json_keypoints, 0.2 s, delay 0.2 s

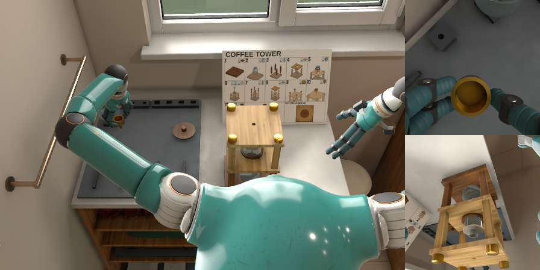R 328 -171 1133, 14 53 -84, -97 24 0, 126, tips 0 -75 146, 12 74 147, -12 74 147. L 497 545 969, 14 18 -97, 75 -66 -1, 30, tips 0 24 145, 12 -24 146, -12 -23 146. Base. Camera -471 96 1971, 67 10 -74, 11 -99 -4
{"right": {"points": [311.7, -234.7, 1233.4, 398.8, -188.9, 1133.2, 257.1, -153.5, 1132.6], "thumb": [0.0, -74.9, 145.6], "index": [11.5, 73.7, 146.7], "middle": [-11.5, 73.7, 146.7]}, "left": {"points": [479.8, 523.0, 1085.7, 515.8, 528.3, 968.6, 478.3, 561.4, 969.3], "thumb": [0.0, 23.6, 145.1], "index": [11.5, -23.7, 146.4], "middle": [-11.5, -23.4, 146.2]}, "base": [0.0, 0.0, 0.000]}

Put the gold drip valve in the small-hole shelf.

{"right": {"points": [311.6, -234.8, 1233.4, 398.8, -189.0, 1133.2, 257.0, -153.6, 1132.6]}, "left": {"points": [469.2, 438.8, 1130.1, 499.3, 441.8, 1012.6, 477.5, 469.9, 1013.1], "thumb": [0.0, 11.0, 140.5], "index": [11.5, -13.6, 143.4], "middle": [-11.5, -14.3, 143.3]}, "base": [0.0, 0.1, 0.000]}
